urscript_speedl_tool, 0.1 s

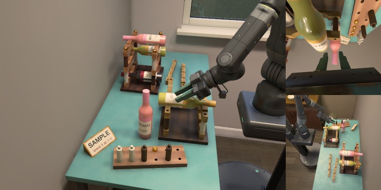R 145 541 810, -79 61 10, -4 10 -99, 30. Base. Camera 757, 1 55 83, 100 -1 0

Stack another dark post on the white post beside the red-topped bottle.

speedl(in_tool([-0.092, 0.086, 0.076, -0.65, 0.14, 0.24]), a=5)
rq_move(199)
set_base([0.000, 0.000, 0.00])
